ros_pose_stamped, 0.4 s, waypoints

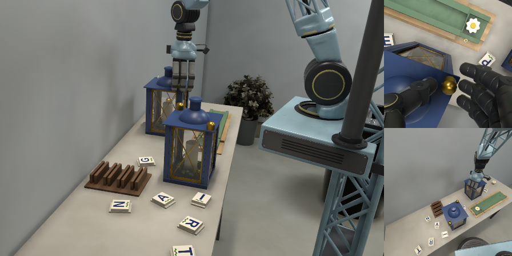R 610 -52 235, 0 0 -100, -60 80 0, 34, tips 0 -30 176, 30 27 177, 0 28 179, -30 27 178. Camera -131 1209 651, 44 -81 -38, -87 -50 7
pose: {position: {x: 0.6101, y: -0.0518, z: 0.2354}, orientation: {x: 0.317, y: -0.948, z: 0.002, w: 0.001}}
gripper: {position: 0.0339}
thumb: {thumb_x: 0.0000, thumb_y: -0.0296, thumb_z: 0.1758}
index: {index_x: 0.0303, index_y: 0.0270, index_z: 0.1775}
middle: {middle_x: 0.0000, middle_y: 0.0276, middle_z: 0.1787}
ring: {ring_x: -0.0303, ring_y: 0.0269, ring_z: 0.1775}

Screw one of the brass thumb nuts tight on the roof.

pose: {position: {x: 0.6103, y: -0.0512, z: 0.2352}, orientation: {x: 0.315, y: -0.949, z: 0.002, w: 0.001}}
gripper: {position: 0.0236}
thumb: {thumb_x: 0.0000, thumb_y: -0.0246, thumb_z: 0.1758}
index: {index_x: 0.0303, index_y: 0.0230, index_z: 0.1775}
middle: {middle_x: 0.0000, middle_y: 0.0215, middle_z: 0.1777}
ring: {ring_x: -0.0303, ring_y: 0.0229, ring_z: 0.1775}
